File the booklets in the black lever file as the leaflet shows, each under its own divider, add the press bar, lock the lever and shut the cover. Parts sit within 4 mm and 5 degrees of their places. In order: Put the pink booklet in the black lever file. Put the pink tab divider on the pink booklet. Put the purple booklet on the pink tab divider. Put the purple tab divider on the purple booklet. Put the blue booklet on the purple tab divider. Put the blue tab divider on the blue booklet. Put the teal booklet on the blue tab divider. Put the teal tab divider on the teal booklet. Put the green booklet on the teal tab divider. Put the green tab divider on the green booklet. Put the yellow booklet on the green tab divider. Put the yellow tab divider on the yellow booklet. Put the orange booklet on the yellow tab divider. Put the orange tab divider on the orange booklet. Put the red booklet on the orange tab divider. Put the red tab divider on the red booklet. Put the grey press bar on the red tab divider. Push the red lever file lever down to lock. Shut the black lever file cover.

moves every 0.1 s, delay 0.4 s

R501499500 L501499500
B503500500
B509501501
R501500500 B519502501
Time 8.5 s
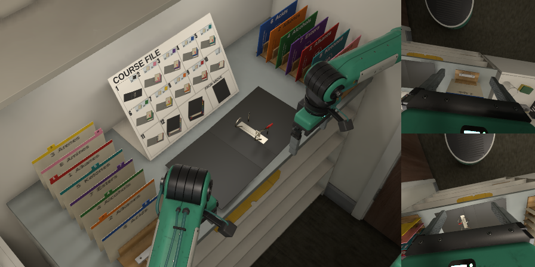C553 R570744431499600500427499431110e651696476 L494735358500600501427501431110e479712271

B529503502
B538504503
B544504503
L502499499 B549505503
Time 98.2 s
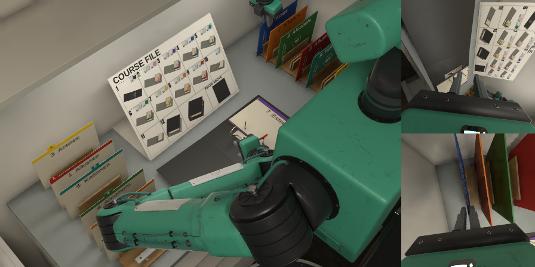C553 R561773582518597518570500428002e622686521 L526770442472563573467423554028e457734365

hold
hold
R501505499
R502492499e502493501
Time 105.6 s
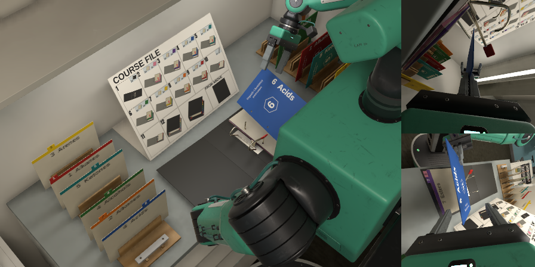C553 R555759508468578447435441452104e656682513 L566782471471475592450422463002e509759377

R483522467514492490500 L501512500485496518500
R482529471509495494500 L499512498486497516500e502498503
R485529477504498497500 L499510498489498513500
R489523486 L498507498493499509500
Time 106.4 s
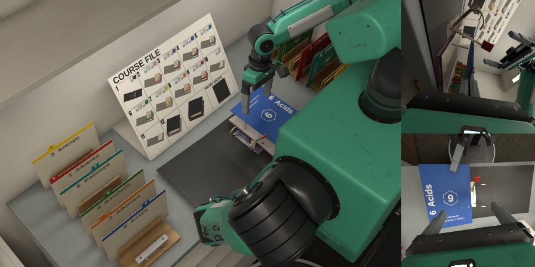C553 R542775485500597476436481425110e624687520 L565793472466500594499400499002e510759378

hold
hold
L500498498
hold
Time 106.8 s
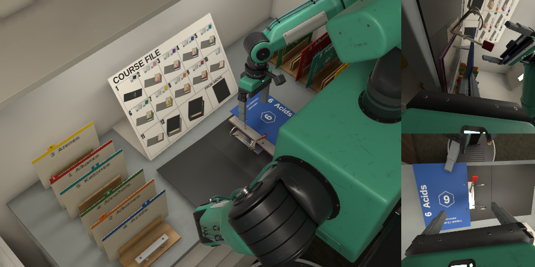C553 R541777484500597476437481425110e623687520 L565794472466502594501400502002e510759377

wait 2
L499500499
L497501499
L497502499500501499500
L499501499498501498500
L500501499496500496500
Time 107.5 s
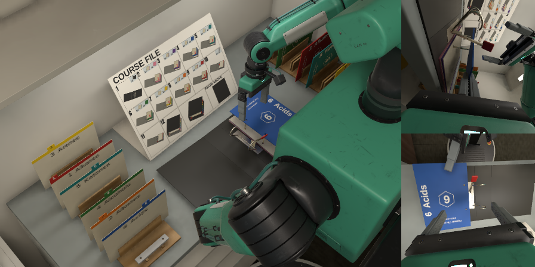C553 R541777484500597476437481425110e623687520 L565794472466502594501400502002e510759377

L500502499496500496500
L500502498498500497500
hold
L500499499500500500500
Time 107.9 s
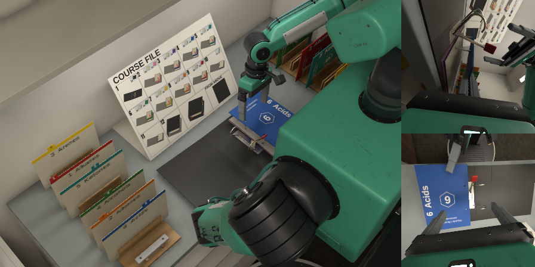C553 R541777484500597476437481425110e623687520 L565795472467506594498400505002e508759377

hold
L501500499
L501508499
L500515499500500500514
L500512499500500500506
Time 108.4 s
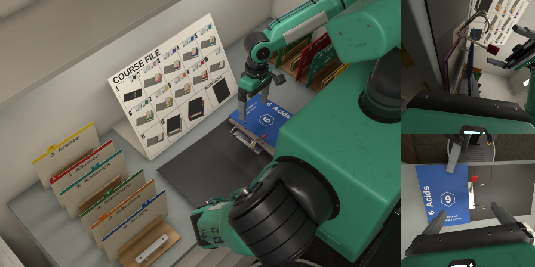C553 R541777484500597476437481425110e623687520 L565796472467509594495400508002e508759376

hold
hold
hold
hold
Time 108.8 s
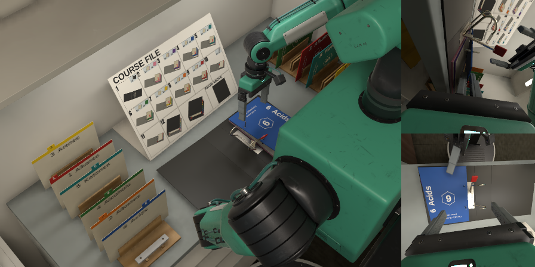C553 R541777484500597476437481425110e623687520 L565800472467509594495400508016e510759376

R501499499501499500460 L500499496
R503498500503496501460 L504497487
R505498501505493502460 L508494476500500500504e496503492
R507498502507489504460 L510491470e495504490
R509498503509485505465 L508489471500500500520e495504489
R510497504510483506500 L500487477497498497500e490503488
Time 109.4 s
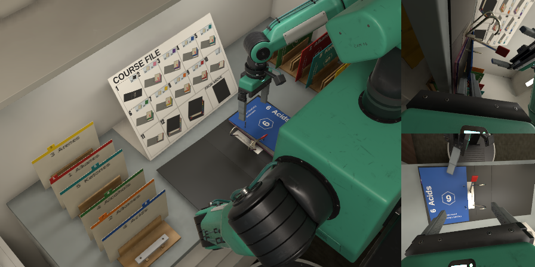C553 R541777484500597476437482424093e624687520 L565800471467509594495400508006e510760375

R511496504511482506500 L491486483493497493500
R511497504512481506500 L481483483488495489500
R510497504512481506500 L476479480484494486500
R510496504511481506500 L472475477482494484500e472497480
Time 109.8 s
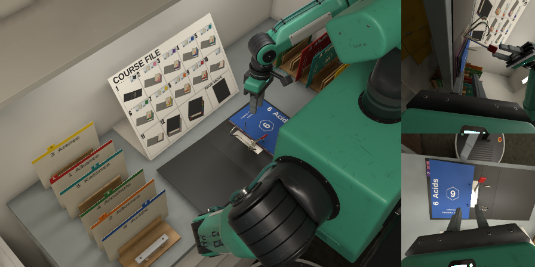C553 R544777485498599485450486414028e626686520 L568798461467509594495400508030e508761371

R510496503511481506500 L468474475482494484500e471495481
R510496504511482506500 L460476476483494487500e468493480
R511497504512482506500 L452479477485495490500e463490478
R510496504512481506500 L446480478486496491500e459485477
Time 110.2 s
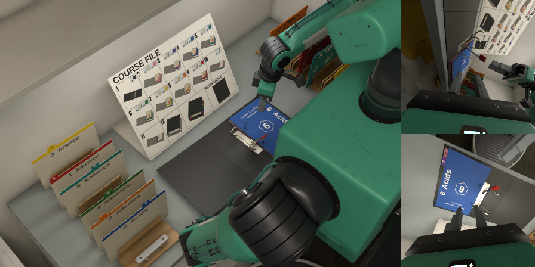C553 R549776488490599502479500402028e634684519 L560789453464534587476407527030e497761362

R510496503511481506500 L446481478487496492500e459482477
R510495503511481506500 L445481478487496493500e460479478
R510496502512482506500 L446481478488497494500e461477477
R509496502512482506500 L446481478488497493500e462474477
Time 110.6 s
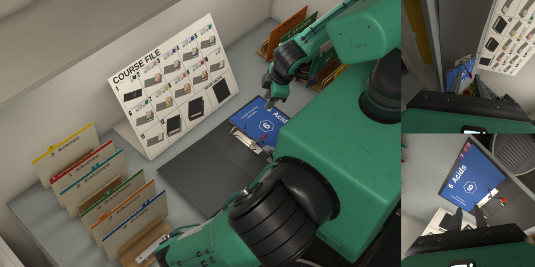C553 R553774490479597515506516401028e642682518 L543779443468560573458422546030e481757352

R510496502511481506500 L446481478487496493500e464472476
R510495503511481507500 L446480478487496493500e465469476
R510495502511482507500 L448481477487497493500
R510495502512481506500 L446483474485497493500
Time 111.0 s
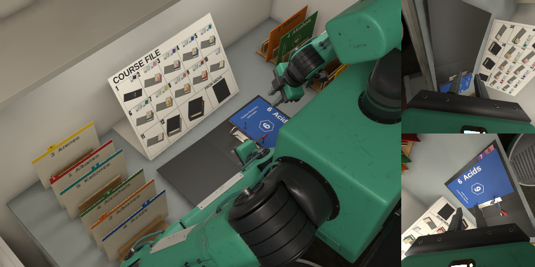C553 R557773492466591523530534411028e652682515 L520771434472576559448436557030e464748342

R509495501512481506500 L447486471482497493500
R509495501511482506500 L451491466479496494500
R510495501511482506500 L455495462476496495500
R509495501510483506500 L463500462476497496500
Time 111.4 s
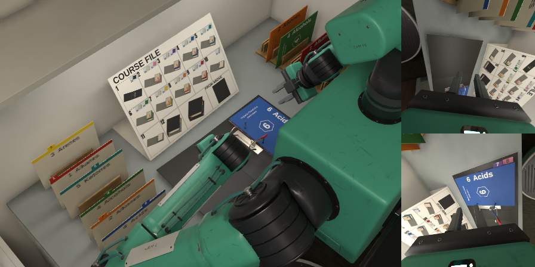C553 R561771493451583526549551429028e665680509 L497763425478588542439454565030e450734331

R508496501509485505500 L469503465477497497500e487477494
R506497501506489504500 L478504472482498498500e487476498
R504498500504493503500 L485503481487499499500e488478500
R502498499503496502500 L492502489e494487501
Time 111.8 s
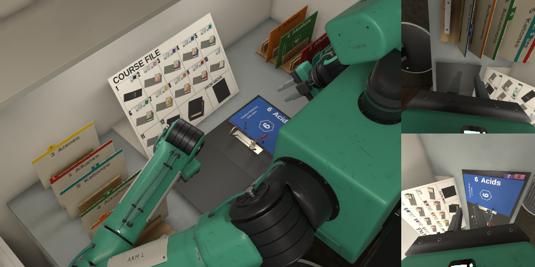C553 R565770494440576525559563450028e673678504 L479759413484597516433477571030e444724325

hold
R501499499500500500500
hold
hold
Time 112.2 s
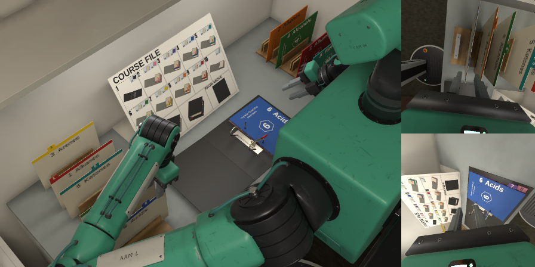C553 R568769495431569521562571468028e680677499 L468761401487599489431499572030e438714323

hold
hold
hold
L500500499
